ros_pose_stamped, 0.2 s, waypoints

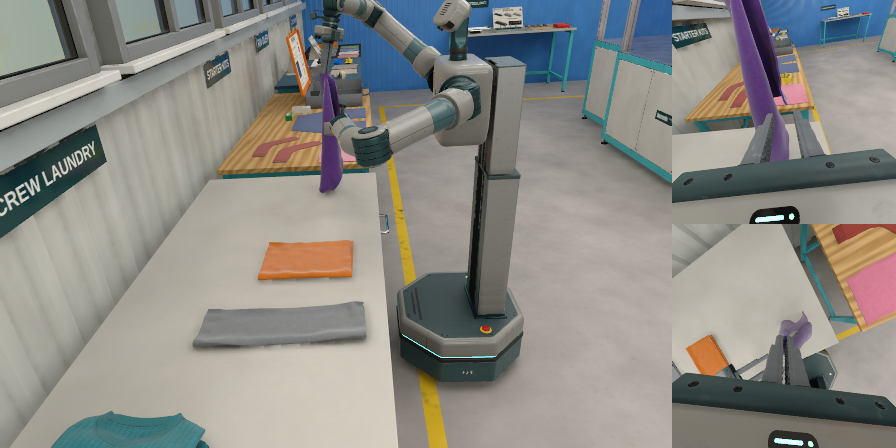R 560 -159 1312, 21 5 -98, -58 -80 -17, 5. L 496 -29 1097, 5 -94 -34, -100 -6 0, 33. Base. Camera 394 1830 1632, 7 -89 -46, -100 -5 -6
right_pose: {position: {x: 0.5599, y: -0.1588, z: 1.3120}, orientation: {x: -0.943, y: 0.314, z: -0.093, w: 0.058}}
right_gripper: {position: 0.0047}
left_pose: {position: {x: 0.4964, y: -0.0291, z: 1.0968}, orientation: {x: 0.596, y: -0.562, z: 0.415, w: 0.395}}
left_gripper: {position: 0.0331}
base: {forward: 0.0000, left: 0.0000, turn_left: 0.000}

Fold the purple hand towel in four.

right_pose: {position: {x: 0.5594, y: -0.1586, z: 1.3121}, orientation: {x: -0.950, y: 0.292, z: -0.092, w: 0.056}}
right_gripper: {position: 0.0000}
left_pose: {position: {x: 0.4967, y: -0.0395, z: 1.0995}, orientation: {x: 0.584, y: -0.560, z: 0.422, w: 0.408}}
